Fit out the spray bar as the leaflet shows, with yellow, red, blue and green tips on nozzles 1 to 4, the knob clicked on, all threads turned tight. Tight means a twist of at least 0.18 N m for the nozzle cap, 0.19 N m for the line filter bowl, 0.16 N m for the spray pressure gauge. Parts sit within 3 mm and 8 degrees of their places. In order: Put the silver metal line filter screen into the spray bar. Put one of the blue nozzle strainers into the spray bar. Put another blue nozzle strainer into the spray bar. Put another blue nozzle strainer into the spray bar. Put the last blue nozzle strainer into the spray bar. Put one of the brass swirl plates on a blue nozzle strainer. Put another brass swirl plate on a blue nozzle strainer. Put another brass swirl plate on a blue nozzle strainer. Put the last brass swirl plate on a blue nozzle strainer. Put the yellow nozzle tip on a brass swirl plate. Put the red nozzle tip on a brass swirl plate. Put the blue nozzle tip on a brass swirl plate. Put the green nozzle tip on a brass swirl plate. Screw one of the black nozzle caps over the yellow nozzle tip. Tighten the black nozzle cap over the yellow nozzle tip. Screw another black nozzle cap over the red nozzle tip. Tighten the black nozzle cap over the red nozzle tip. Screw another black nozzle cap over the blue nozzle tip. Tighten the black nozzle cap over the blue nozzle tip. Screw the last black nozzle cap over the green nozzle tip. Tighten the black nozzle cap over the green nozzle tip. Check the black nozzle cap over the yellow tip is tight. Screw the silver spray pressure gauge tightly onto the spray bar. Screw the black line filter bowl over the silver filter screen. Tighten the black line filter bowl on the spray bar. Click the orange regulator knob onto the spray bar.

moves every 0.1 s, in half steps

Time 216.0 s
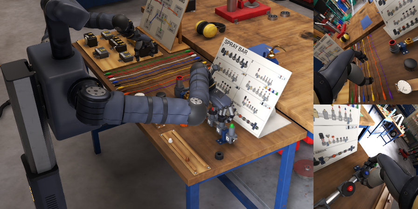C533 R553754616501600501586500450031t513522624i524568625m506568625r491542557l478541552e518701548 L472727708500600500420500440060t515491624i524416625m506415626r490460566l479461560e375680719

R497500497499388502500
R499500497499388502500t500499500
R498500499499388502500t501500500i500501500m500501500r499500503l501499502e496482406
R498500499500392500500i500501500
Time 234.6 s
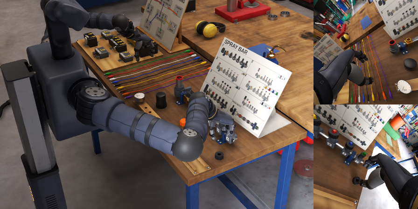C533 R547754584500600500589500546044t515517625i523576625m507576625r490540566l479539559e510692496 L472727708500600500420500440060t515491624i524416625m506415626r490460566l479461560e375681719

R496540475501464503500
R496540480500464500500
R498540487500464500500
R498536493500462500500
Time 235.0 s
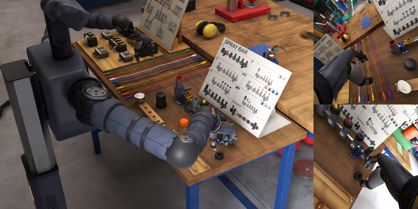C533 R546763581500600500573500569044t515517625i523576625m507576625r490540566l479539559e506693490 L472727708500600500420500440060t515491624i524416625m506415626r490460566l479461560e375681719

R499530496500462500500
R499524497500464500500e502492501
R501516498500472500500
hold
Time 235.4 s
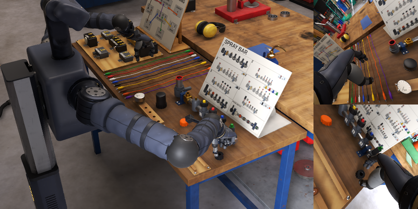C533 R546767580500600499556501583044t515517625i523576625m507576625r490540566l479539559e506692489 L473727708500600500420500440060t515491624i524416625m506415626r490460566l479461560e375681719

hold
hold
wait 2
R500512500
R498522499
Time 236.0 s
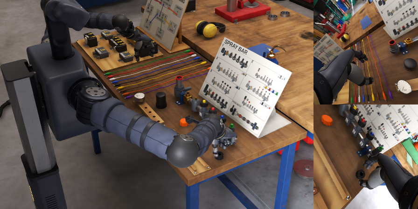C533 R546768580500600499555500584044t515517625i523576625m507576625r490540566l479539559e506693490 L472727708500600500420500440060t515491624i524416625m506415626r490460566l479461560e375681719

R498528499502500501500
R500524500
R500514500
hold
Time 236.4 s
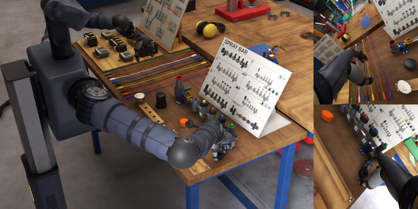C533 R546773580500600500555500584044t515517625i523576625m507576625r490540566l479539559e506695490 L473727708500600500420500440060t515491624i524416625m506415626r490460566l479461560e375681719

hold
R500500500t500505500i500496500m499495500
Rt500506500
Ri500496500m500494500
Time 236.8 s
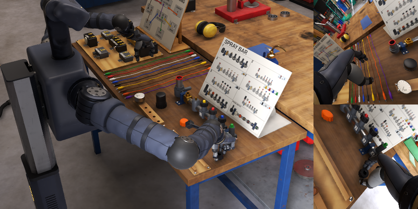C533 R546773580500600500555500584035t515522625i523572625m506571625r490540566l479539559e506695490 L472727708500600500420500440060t515491624i524416625m506415626r490460566l479461560e375681719

Rt500505500i500496500m500495500
Rt500504500i500496500m500495500
Rt500501500i500496500m500497500
Rt500499499i500496500m500500499
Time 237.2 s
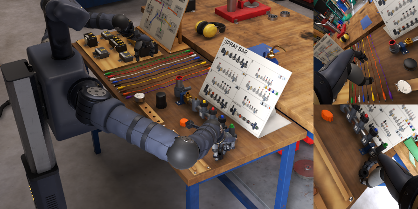C533 R546773580500600500555500584030t515523625i523568625m506568626r490540566l479539559e506695490 L472727708500600500420500440060t515491624i524416625m506415626r490460566l479461560e375681719

Ri500495500
Rt500503500i501500500m500498500
Rt501509499i500499499m500496499r500500499l500500499
Rt501508499i500500499r500500497l500500497
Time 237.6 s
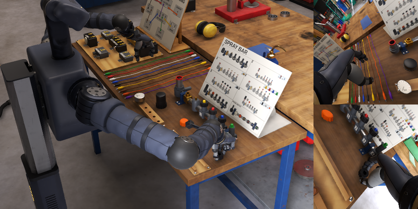C533 R546773580500600500555500584028t515524624i524567625m506567625r490540565l479540559e506695490 L472727708500600500420500440060t515491624i524416625m506415626r490460566l479461560e375681719

Rt500506499i499498500m500497499
Ri499497500r500500497l500500498
Rt500506499m500496499r500500497l500501498
Rl500501498
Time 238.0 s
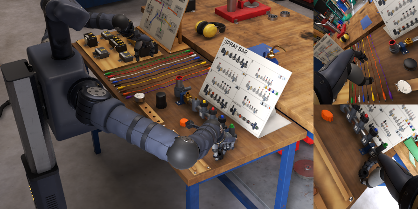C533 R546773580500600500555500584028t515524624i524567626m506567625r490540561l478540555e506695490 L472727708500600500420500440060t515491624i524416625m506415626r490460566l479461560e375681719

R500498500500496500500t500507499r500501498l500501498
R500488500500484500500r500501498l500500498
R500476500500470500500i500497499
R503460503500464500500r500501498
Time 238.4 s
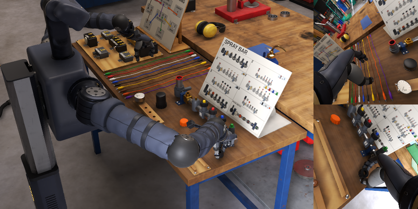C533 R546769580500600500542500591028t515524625i524567625m506567625r490541559l478540553e506693490 L472727708500600500420500440060t515491624i524416625m506415626r490460566l479461560e375681719

R506448506500464500500m500495499l500501499
R512440515500464500500t501508498
R516438522500462500500i499497499
R519440530500462500500t501509498m500495498r499501499
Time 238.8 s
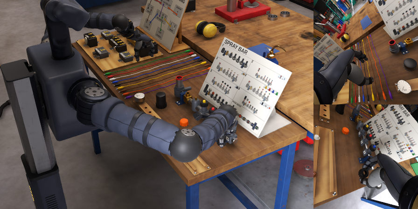C533 R549757584500600500515500599028t515524624i524567625m506567626r490542558l478541552e508690493 L472727708500600500420500440060t515491624i524416625m506415626r490460566l479461560e375681719

R524442534500462500500i499496499l501500499e529488546
R527446537500462500500r500501499
R529452539500462500500r500500499
R530462542500462500500
